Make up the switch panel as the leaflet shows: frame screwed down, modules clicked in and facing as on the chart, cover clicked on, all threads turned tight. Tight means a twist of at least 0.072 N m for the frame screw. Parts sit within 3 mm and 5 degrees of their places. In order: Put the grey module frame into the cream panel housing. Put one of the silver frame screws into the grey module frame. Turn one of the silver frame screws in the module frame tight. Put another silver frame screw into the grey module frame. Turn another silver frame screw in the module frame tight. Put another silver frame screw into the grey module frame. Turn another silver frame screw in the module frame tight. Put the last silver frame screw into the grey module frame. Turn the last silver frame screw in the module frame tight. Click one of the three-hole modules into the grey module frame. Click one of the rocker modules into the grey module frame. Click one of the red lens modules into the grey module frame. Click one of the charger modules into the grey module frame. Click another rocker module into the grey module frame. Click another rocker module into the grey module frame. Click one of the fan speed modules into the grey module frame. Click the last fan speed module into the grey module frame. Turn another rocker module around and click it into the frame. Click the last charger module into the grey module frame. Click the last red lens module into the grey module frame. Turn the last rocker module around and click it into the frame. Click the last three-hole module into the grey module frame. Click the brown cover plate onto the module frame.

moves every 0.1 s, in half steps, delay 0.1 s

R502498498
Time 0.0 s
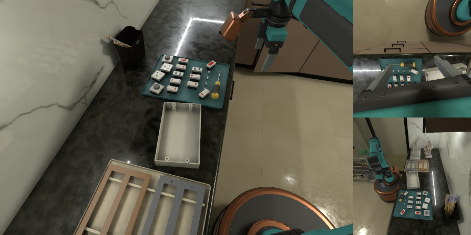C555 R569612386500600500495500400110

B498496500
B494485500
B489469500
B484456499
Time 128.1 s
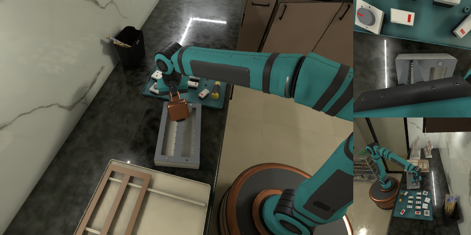C555 R491661376501600500600499492008

R502498498500644502500
R501498498501644502500
R501498497501644502500
R502498499501644502500
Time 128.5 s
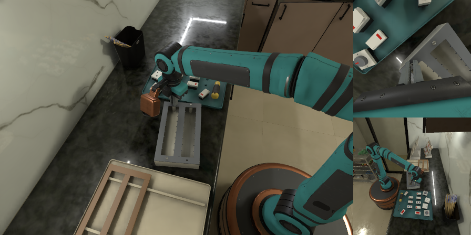C555 R491661376500600500562500422008

R501498498502644501500
R501498498502644501500
R502498499500644500500
R502498498500644500500
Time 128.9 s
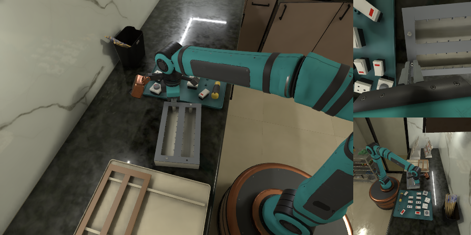C555 R491661376500600500486500401008

R502498498502644500500
R501496497502644499500
R502496499502644499500
R501496499501644499500
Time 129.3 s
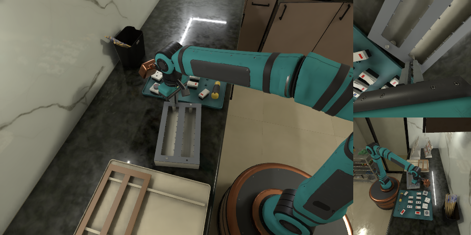C555 R491661376500600499418500443008

R501496498501644498500
R503496499501644498500
R502496498500644500500
R502496498502642500500
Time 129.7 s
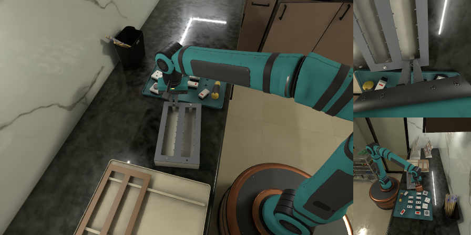C555 R491661376500600500402500520008

R502496498502642500500
R501496497499644498500
R502496499499644498500
R501496499499644499500
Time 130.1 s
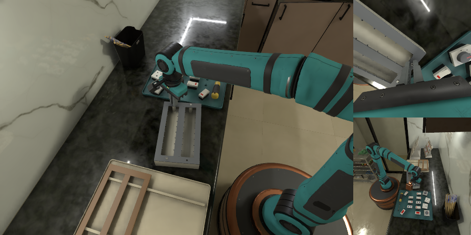C555 R491661376500600500447500585008

R501496498500644500500
R503496499500644500500
R502496498500630500500
R502496498500590500500
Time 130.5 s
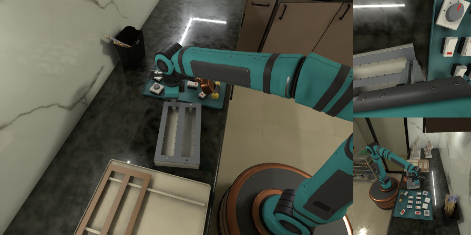C555 R491661376500600501525499597008

hold
hold
hold
hold
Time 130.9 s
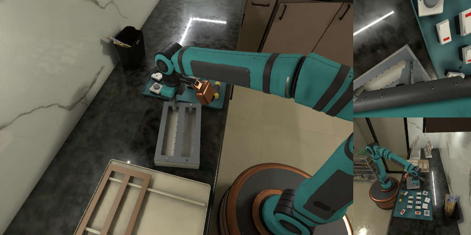C555 R491661376500600500544500590008

R502496499498500501510
hold
hold
R501498497500468500500
